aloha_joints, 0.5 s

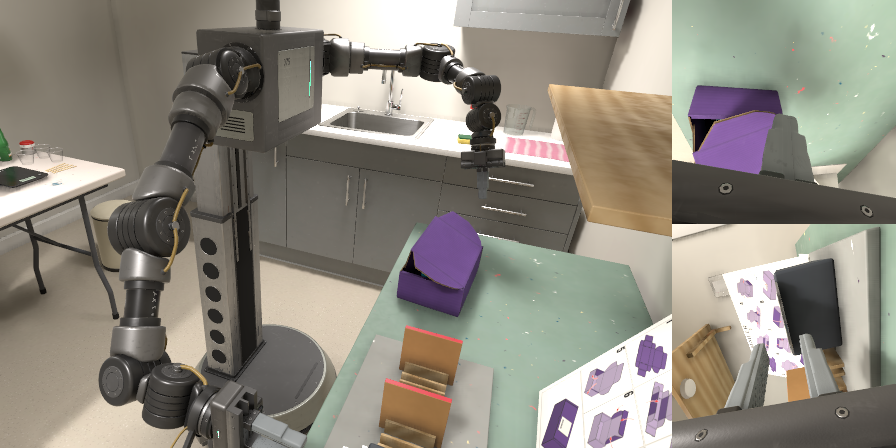R joints 19 61 -91 33 71 8 26, 483 -726 950, 100 -2 -3, -3 0 -100, 31. L joints 92 24 -102 80 -54 5 50, 645 116 1040, 20 -37 -91, 96 -9 25, 0. Torso joints 853. Base. Camera 651 -1079 1491, -30 84 -45, 93 36 5
[1.599, 0.422, -1.782, 1.399, -0.947, 0.093, 0.872, 0.00, 0.327, 1.062, -1.580, 0.584, 1.241, 0.136, 0.453, 0.28, 0.853, 0.000, 0.000, 0.000]

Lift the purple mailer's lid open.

[1.552, 0.516, -1.775, 1.533, -0.812, -0.028, 0.762, 0.14, 0.392, 1.356, -1.712, 1.185, 1.273, 0.020, 0.168, 0.28, 0.853, 0.000, 0.000, 0.000]
